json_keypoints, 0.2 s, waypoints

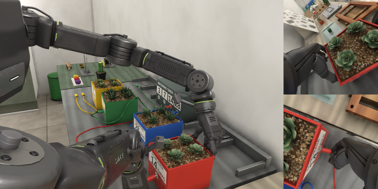R 457 40 855, 2 84 -54, 23 -53 -82, 0, tips 13 41 85, 15 47 92, 6 38 53, -8 36 47, -18 35 43. L 622 109 903, -13 4 -99, -47 88 10, 45, tips 11 0 101, 13 -77 102, 5 -36 63, -8 -34 55, -18 -33 50. Base. Camera 491 -433 1300, -8 92 -38, 100 9 1
{"right": {"points": [455.1, -61.0, 919.6, 455.0, 45.3, 862.9, 459.5, 34.7, 846.6], "thumb": [12.5, 41.4, 84.6], "index": [15.3, 46.9, 92.5], "middle": [5.5, 38.1, 53.1], "ring": [-8.1, 36.5, 46.9], "little": [-18.2, 34.9, 43.0]}, "left": {"points": [638.4, 104.3, 1022.3, 607.1, 137.7, 906.8, 637.6, 81.2, 900.2], "thumb": [11.5, 0.2, 101.1], "index": [13.1, -77.4, 102.1], "middle": [5.3, -36.4, 62.5], "ring": [-8.2, -34.3, 54.8], "little": [-17.6, -32.8, 49.8]}, "base": [0.0, 0.0, 0.000]}

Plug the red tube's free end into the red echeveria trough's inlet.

{"right": {"points": [456.1, -63.2, 920.3, 455.5, 43.3, 864.2, 460.4, 32.9, 847.9], "thumb": [18.5, 56.4, 73.6], "index": [23.0, 18.6, 66.4], "ring": [-8.2, 36.6, 46.8], "little": [-17.7, 34.1, 43.6]}, "left": {"points": [632.9, 100.7, 1021.4, 603.6, 134.7, 905.8, 632.2, 78.9, 899.3], "thumb": [22.4, 1.1, 101.1], "index": [20.2, -72.3, 103.3], "middle": [5.4, -36.5, 62.3], "ring": [-8.2, -34.3, 55.0], "little": [-17.3, -32.8, 49.8]}, "base": [0.0, -0.1, 0.000]}
